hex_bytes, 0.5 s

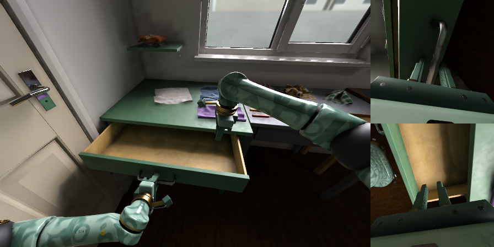R 134 362 389, -3 100 8, 11 -7 99, 22. L -125 541 292, 11 49 87, -7 87 -48, 33. Base. Head 8 38. Camera 1212, 0 62 79, 100 0 0

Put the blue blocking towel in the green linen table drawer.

800800800800800800CBB81281B6F27E58287F2B3E800800800800800
